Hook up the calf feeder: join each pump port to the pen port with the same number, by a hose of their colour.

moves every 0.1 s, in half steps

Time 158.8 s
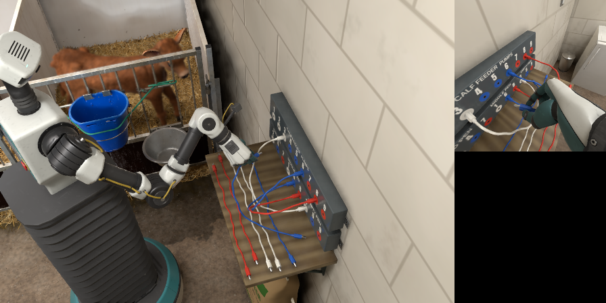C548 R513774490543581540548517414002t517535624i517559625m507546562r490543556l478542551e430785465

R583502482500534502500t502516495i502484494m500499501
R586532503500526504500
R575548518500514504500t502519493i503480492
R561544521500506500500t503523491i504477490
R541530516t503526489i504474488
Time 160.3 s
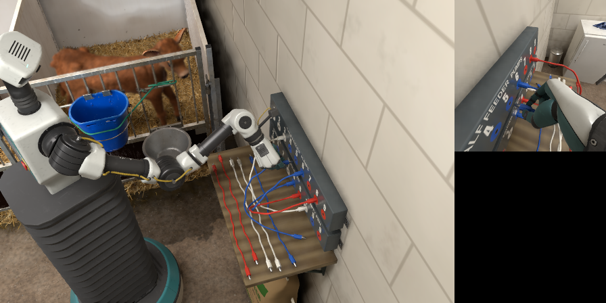C548 R539783490549582529526518405002t517535624i516559626m507546562r490543556l478542551e440772473

R516496507
R514496507
R512496505
R512494505
R512494507
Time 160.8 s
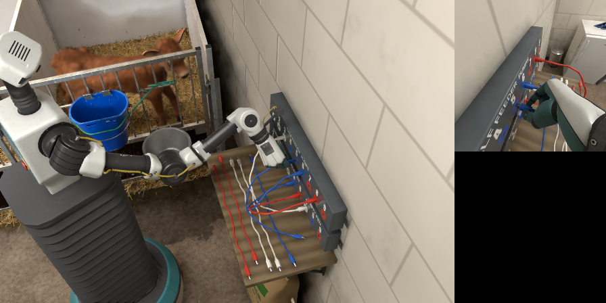C548 R543783491548583529526518405002t517535624i516559626m507546562r490543556l478542551e442768475

R512496509t502518494i503481492m500499501
R511498511t503521492i504478490
R511498511t504524490i505475488
R508498508t504527489i505472487
R506496508500500498500t504529487i504469484
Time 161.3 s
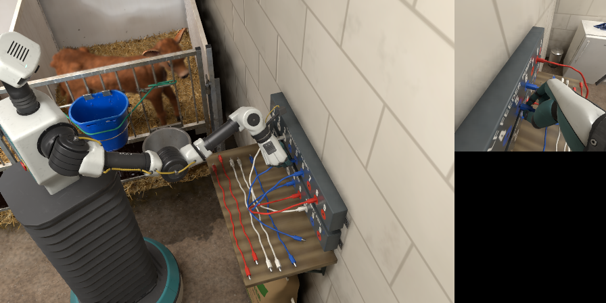C548 R545783492548583528526517405001t516536624i516559625m507545563r490543556l478542551e443765477

Rt505531486i506468484
hold
hold
hold
hold
R504498504t503516494i503482493
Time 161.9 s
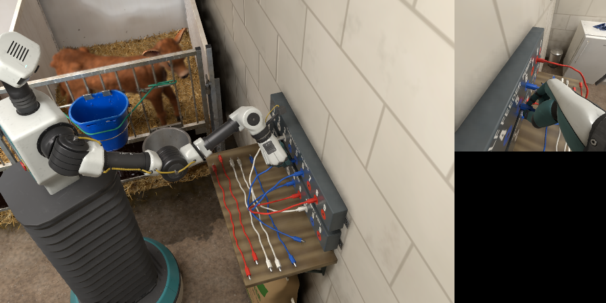C548 R545783492548583528525517405001t516536624i516559625m507545563r490543556l478542551e443765477

R502498504t500500499i500499500
Rt500498500i500502500
R500498502502500498500t500496500i500504500
R488500497503502490500
R472502493505502482500
